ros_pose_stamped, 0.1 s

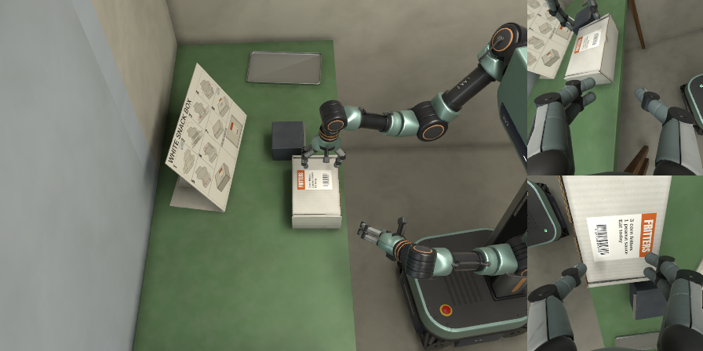R 592 -217 911, 11 -1 -99, 98 -18 11, 82, tips 0 -50 146, 12 49 146, -12 50 146. L 491 54 920, 25 -76 -60, -87 10 -48, 56, tips 0 37 145, 12 -35 146, -12 -36 147. Base. Camera 841 764 2368, -3 -55 -83, -99 15 -6
right_pose: {position: {x: 0.5923, y: -0.2171, z: 0.9109}, orientation: {x: 0.767, y: 0.639, z: 0.039, w: 0.039}}
right_gripper: {position: 0.0820}
right_thumb: {thumb_x: 0.0000, thumb_y: -0.0497, thumb_z: 0.1455}
right_index: {index_x: 0.0115, index_y: 0.0492, index_z: 0.1465}
right_middle: {middle_x: -0.0115, middle_y: 0.0497, middle_z: 0.1464}
left_pose: {position: {x: 0.4914, y: 0.0536, z: 0.9198}, orientation: {x: 0.518, y: -0.728, z: 0.428, w: 0.134}}
left_gripper: {position: 0.0555}
left_thumb: {thumb_x: 0.0000, thumb_y: 0.0370, thumb_z: 0.1453}
left_index: {index_x: 0.0115, index_y: -0.0355, index_z: 0.1464}
left_middle: {middle_x: -0.0115, middle_y: -0.0358, middle_z: 0.1467}
base: {forward: 0.0000, left: 0.0000, turn_left: 0.000}

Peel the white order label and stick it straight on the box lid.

right_pose: {position: {x: 0.5728, y: -0.2349, z: 0.9283}, orientation: {x: 0.764, y: 0.638, z: 0.063, w: 0.071}}
right_gripper: {position: 0.0822}
right_thumb: {thumb_x: 0.0000, thumb_y: -0.0500, thumb_z: 0.1455}
right_index: {index_x: 0.0115, index_y: 0.0487, index_z: 0.1465}
right_middle: {middle_x: -0.0115, middle_y: 0.0494, middle_z: 0.1464}
left_pose: {position: {x: 0.4918, y: 0.0537, z: 0.9194}, orientation: {x: 0.519, y: -0.728, z: 0.428, w: 0.134}}
left_gripper: {position: 0.0554}
left_thumb: {thumb_x: 0.0000, thumb_y: 0.0373, thumb_z: 0.1451}
left_index: {index_x: 0.0115, index_y: -0.0353, index_z: 0.1464}
left_middle: {middle_x: -0.0115, middle_y: -0.0364, middle_z: 0.1467}
base: {forward: 0.0001, left: -0.0002, turn_left: 0.000}
